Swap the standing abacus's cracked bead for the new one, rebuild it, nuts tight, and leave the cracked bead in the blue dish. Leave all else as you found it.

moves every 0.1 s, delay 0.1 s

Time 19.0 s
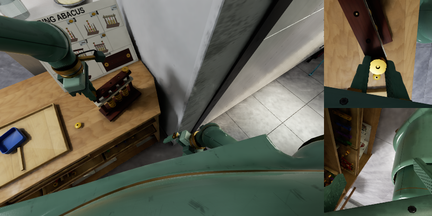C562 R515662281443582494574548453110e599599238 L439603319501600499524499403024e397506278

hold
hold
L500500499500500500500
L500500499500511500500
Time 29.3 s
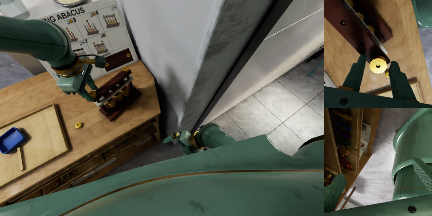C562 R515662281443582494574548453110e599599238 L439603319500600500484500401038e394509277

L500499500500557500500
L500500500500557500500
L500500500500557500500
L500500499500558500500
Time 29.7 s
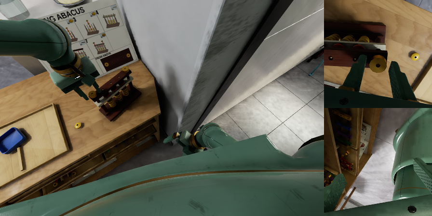C562 R515662281443582494574548453110e599599237 L439602319500600500416500445038e389517275

L500500499501557500500
L500500500501557500500
L500500500500557500500
L500500500500557500500
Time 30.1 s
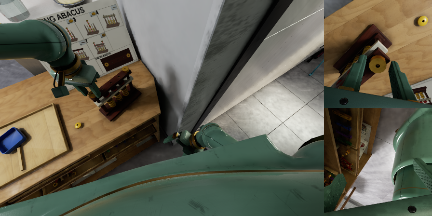C562 R515662281443582494574548453110e599599237 L439602319500600500404500526038e387523274

L500500499500557500500
L500499499500556500500
L501499500500557500500
L501500500501557500500
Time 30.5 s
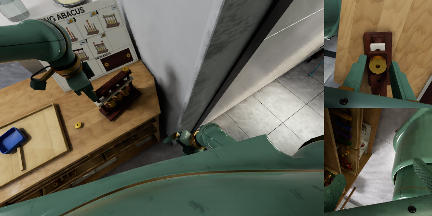C562 R515662281443582494574548453110e599599237 L439602319500600500454500589038e386529273

L500500500501558500500
L499500499500557500500e498508498
L500500499500557500500
L500500500500558500500
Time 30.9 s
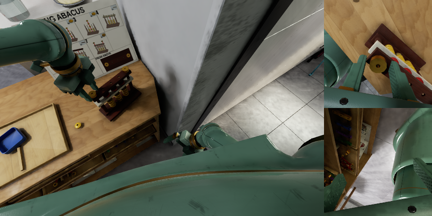C562 R515662281443582494574548453110e599599237 L439602319500600500534500594038e385533273

L500500500501557500500
L500500500501557500500
L500499499500557500500
L500499499500557500500
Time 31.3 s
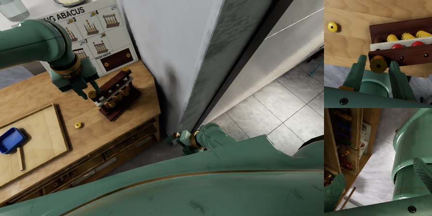C562 R515662281443582494574548453110e599599237 L439602319500600500593500537038e384538272

L500500500500557500500
L500500500501558500500
L501500500500558500500
L500500499500558500500
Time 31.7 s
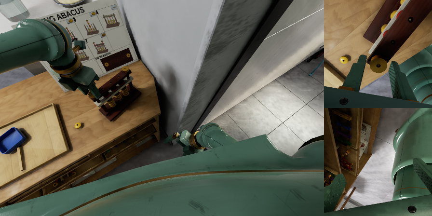C562 R515662281443582494574548453110e599599237 L439602319500600500590500457038e385543271

L500500500500557500500
L500500500500551500500
L501500499500539499500
L501499499500528499500e507529496
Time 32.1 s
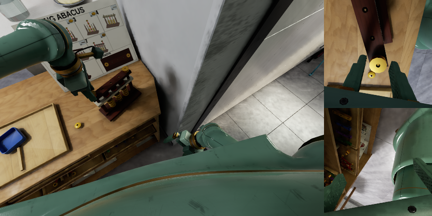C562 R515662281443582494574548453110e599599237 L439602319500600500531500405038e385547271

L500499499500524500500e518557492
L499501499500523501500e528567491
L499502500500517501500e524548493
L500501500500508500500
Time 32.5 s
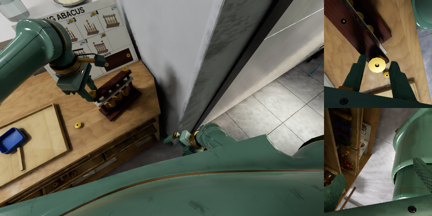C562 R515662281443582494574548453110e599599237 L439602319500600499493500400038e391566268

L500500500
hold
hold
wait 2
L500501500
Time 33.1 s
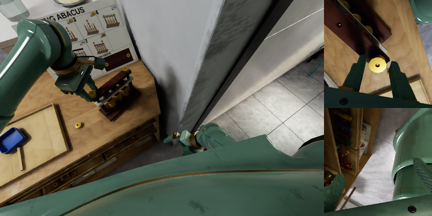C562 R515662281443582494574548453110e599599237 L439602319500600499486499401038e394571267

hold
hold
hold
L500499500501500500462
hold
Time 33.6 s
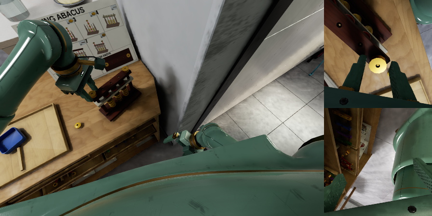C562 R515662281443582494574548453110e599599237 L439603319500600499486499401038e394572267

hold
L501500499
L501500499500488500500
L501500499500466500500
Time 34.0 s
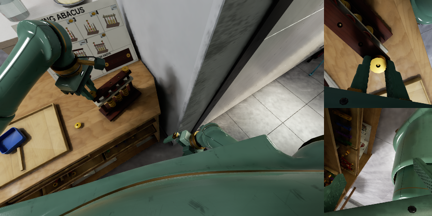C562 R515662281443582494574548453110e599599237 L439603319500600500486500401024e394572267

L500500499499449500500e493488502
L500500499499443500500
L500500500500443500500
L500500500499442500500
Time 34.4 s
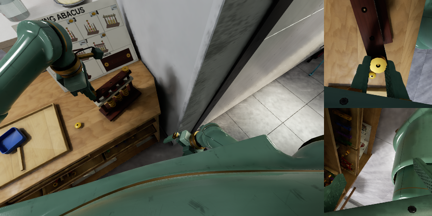C562 R515662281443582494574548453110e599599237 L439603319500600500546500411024e392567267

L500500500499443500500e494486503
L500500500500443500500
L500500500500443500500
L500499500499442500500
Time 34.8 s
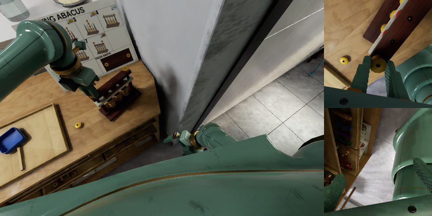C562 R515662281443582494574548453110e599599238 L439603319500600500597500475024e388561268

L499499500499443500500e497489502
L499499500499442500500
L499500500500443500500
L499500500500442500500
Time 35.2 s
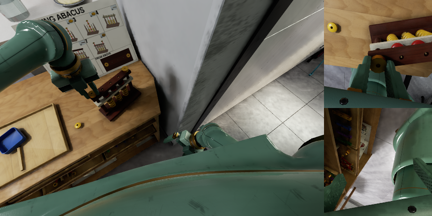C562 R515662281443582494574548453110e599599237 L439603319500600500584500555024e387556269

L499500500499442500500
L499500500499442500500
L499500499500443500500
L499500499500442500500
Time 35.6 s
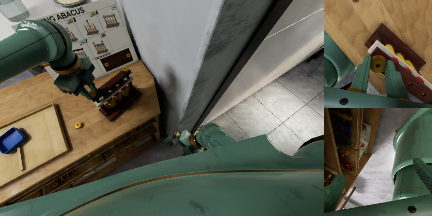C562 R515662281443582494574548453110e599599237 L439603319500600500516500599024e385550270

L499499499499442500500e498491501
L499499500499443500500
L499499499500443500500
L499499499500443500500
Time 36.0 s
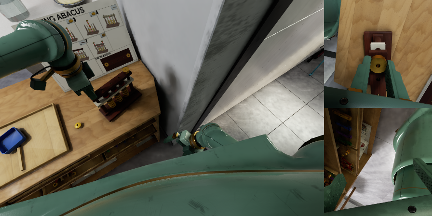C562 R515662281443582494574548453110e599599237 L439602319500600500437500578024e385546270

L500499499499442500500
L500499500499442500500
L500499500500442500500
L500499500500443499500
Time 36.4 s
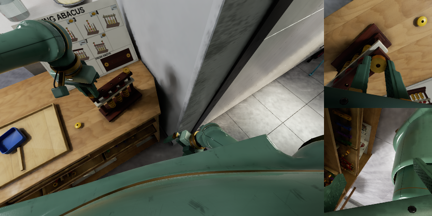C562 R515662281443582494574548453110e599599237 L439602319500600500400500505024e384541271

L500499500500443499500
L501499500500443500500e500492501
L501499500500442500500
L501499500500442500500
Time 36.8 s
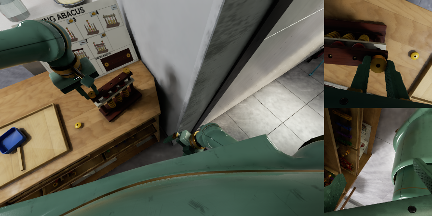C562 R515662281443582494574548453110e599599238 L439602319500600500428500430024e384536272

L501499500500451500500
L501499500500465500500
L502499500500474499500e504476504
L504500500500478499500e517443511
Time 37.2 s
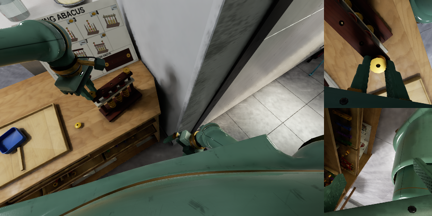C562 R515662281443582494574548453110e599599238 L439602319500600500490500401024e385532273

L503500500499479500500e530426515
L500499502500481500500e536434512
L499499502500489501500
hold
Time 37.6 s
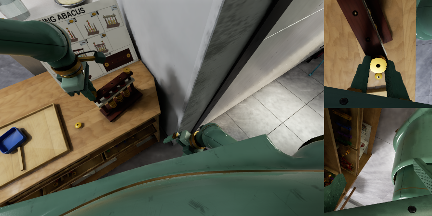C562 R515662281443582494574548453110e598599238 L439603319501600500520499402024e394508277

Le503496501
hold
L501499500
hold
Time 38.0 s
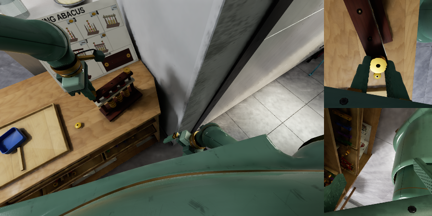C562 R515662281443582494574548453110e599599238 L439603319500600500524500403024e397505278

L500499500500500500514
hold
hold
hold
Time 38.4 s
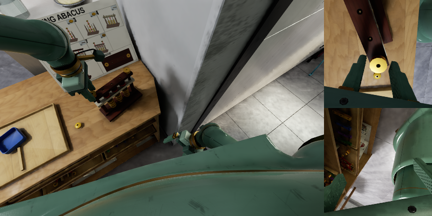C562 R515662281443582494574548453110e599599238 L439603319500600500524500403038e397505278

L500500500500504500500
L500500500501523500500
L500500500501544500500
L500500499500556500500
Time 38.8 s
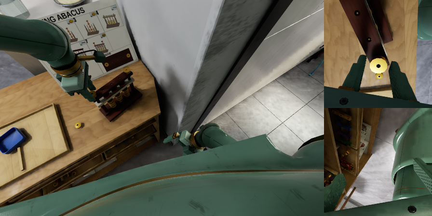C562 R515662281443582494574548453110e598599238 L439603319500600500511500401038e396506277

L500500499500557500500e485526496
L500500500500557500500
L499500500500557500500
L500499500501557500500
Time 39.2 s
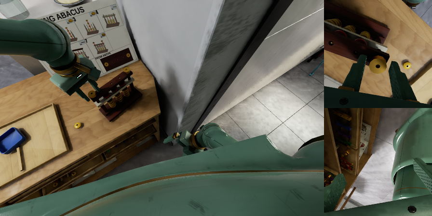C562 R515661281443582494574548453110e599598237 L439602318500600500435500424038e390514275

L500500499500557500500
L500500499500558500500
L500500500500558500500
L500500499501557500500
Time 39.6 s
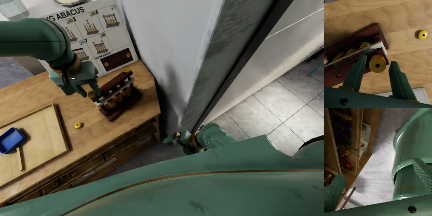C562 R515661281443582494574548453110e599598237 L439602319500600500400500497038e388520274

L500500499501558500500
L500500500500557500500
L500500500500558500500
L500500500500557500500
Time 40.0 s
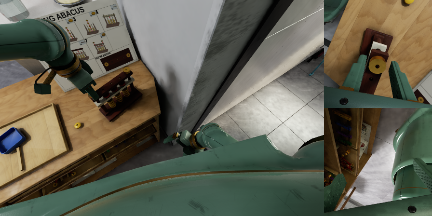C562 R515661281443582494574548453110e599598237 L439602319500600500431500572038e386526273

L500499499501557500500
L500499500501557500500e499508498
L500500500501557500500
L501500500500558500500
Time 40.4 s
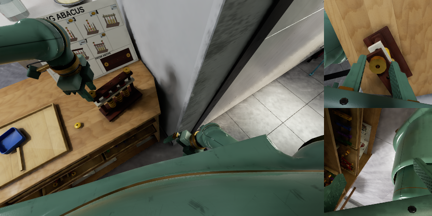C562 R515661281443582494574548453110e599598237 L439602319500600500506500600038e385531273

L500501499500558500500
L500500500501557500500
L500499500501557500500
L500499500501557500500
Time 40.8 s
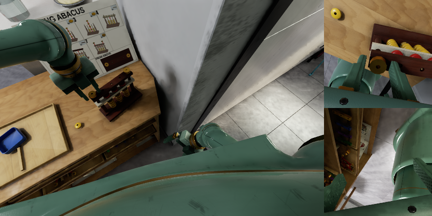C562 R515662281443582494574548453110e599599237 L439603319500600500578500562038e384536272

L500500500500558500500
L500500499500557500500
L501500500500557500500
L501500500501557500500
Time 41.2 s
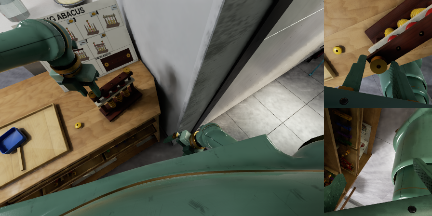C562 R515662281443582494574548453110e599599237 L439602319500600500599500483038e384541271

L500500500501557500500
L500499499500557500500
L500500499500555500500
L500500500500543500500
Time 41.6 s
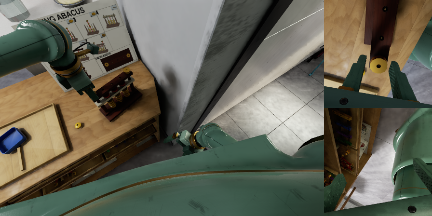C562 R515662281443582494574548453110e599599238 L439602319500600500555500416038e385546271

L501500500500532500500e503517498
L502499499500525500500e512545495
L500500499500522500500e523564491
L498501500500520500500e527559491
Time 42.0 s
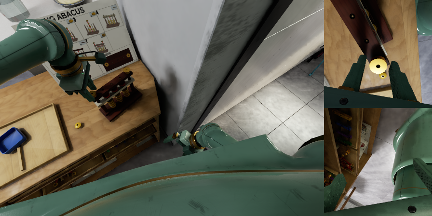C562 R515662281443582494574548453110e599599237 L440602319500600500505500400038e387556269

L499501500500513500500e519534495
hold
hold
hold
